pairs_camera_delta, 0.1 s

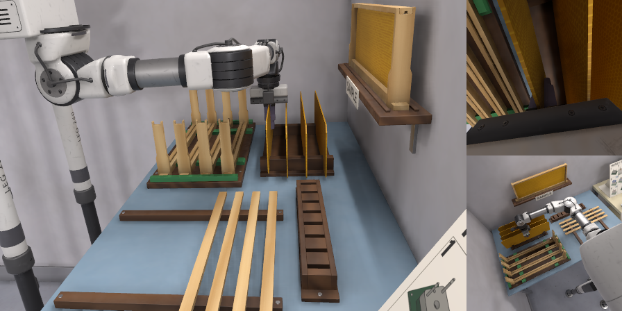R 115 -95 1215, 8 93 36, 99 -3 -14, 3. Base. Camera 458, -7 -93 -36

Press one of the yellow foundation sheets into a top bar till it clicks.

position x=-4 y=-35 z=-13 grip=-2 | base forward=+0 left=+0 turn_left=+0.0
